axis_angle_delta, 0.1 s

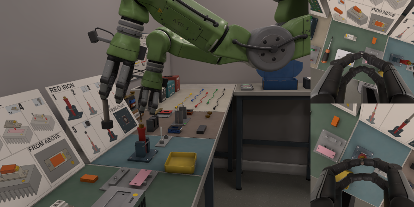R 546 48 154, 24 12 -96, 46 -89 0, 0, tips 18 -8 131, 18 8 131, -18 5 128, -18 -5 129. L 522 312 270, 33 9 -94, 24 -97 0, 1, tips 18 7 147, 18 -9 147, -18 -5 145, -18 5 145. Base. Camera 211 882 382, 33 -92 -21, -95 -32 -6

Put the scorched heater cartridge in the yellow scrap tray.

right position: 0.1 0.0 -0.1; rotation: -0.38 0.89 -0.26 0.1; gripper: 0.0; thumb: 0.0 1.9 -1.6; index: 0.0 -2.8 -2.5; middle: 0.0 -2.4 -2.1; ring: 0.0 2.5 -2.0
left position: 0.1 0.0 0.0; gripper: 0.0; thumb: 0.0 -1.5 -0.7; index: 0.0 2.2 -1.1; middle: 0.0 1.8 -1.0; ring: 0.0 -1.8 -1.0
base: 0.0 0.0 0.0
